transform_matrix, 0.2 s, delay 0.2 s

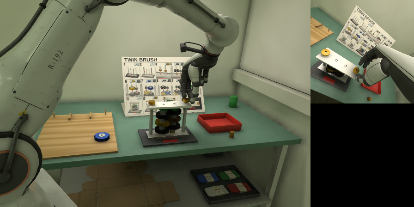R 724 75 172, 0 0 -100, 55 84 0, 36, tips 23 40 176, 33 97 178, 9 97 178, -14 57 94, -31 55 85. Base. Camera 8 -399 459, 69 63 -36, 69 -72 5
matrix: -0.837 0.547 0.000 0.724 0.547 0.837 0.000 0.075 0.000 0.000 -1.000 0.172; gripper: 0.036; thumb: 0.023 0.040 0.176; index: 0.033 0.097 0.178; middle: 0.009 0.097 0.178; ring: -0.014 0.057 0.094; little: -0.031 0.055 0.085
base: 0.000 0.000 0.000

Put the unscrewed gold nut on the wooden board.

matrix: -0.504 0.864 0.000 0.713 0.864 0.504 0.003 0.067 0.002 0.002 -1.000 0.171; thumb: 0.022 0.038 0.177; index: 0.033 0.095 0.178; middle: 0.009 0.096 0.178; little: -0.030 0.056 0.085
base: 0.000 0.000 -0.001
